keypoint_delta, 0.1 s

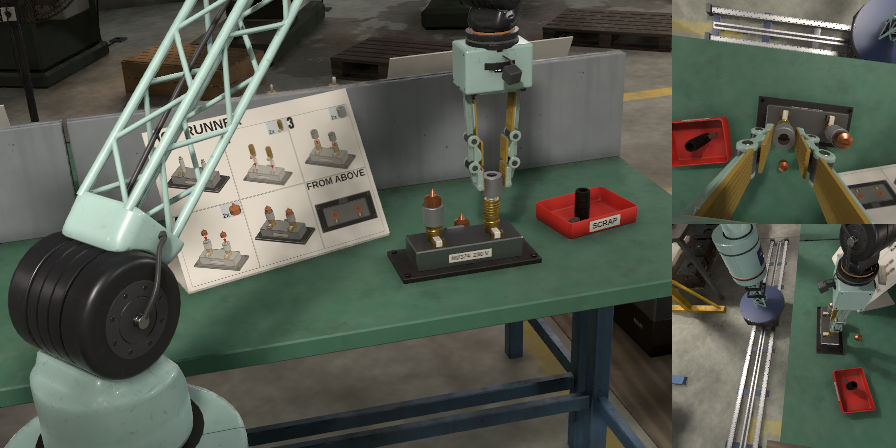R 235 677 1646, 0 100 -1, -98 0 -18, 37. Camera 1691, -3 42 91, 100 7 0

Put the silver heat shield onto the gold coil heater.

R500510499492500500508501503
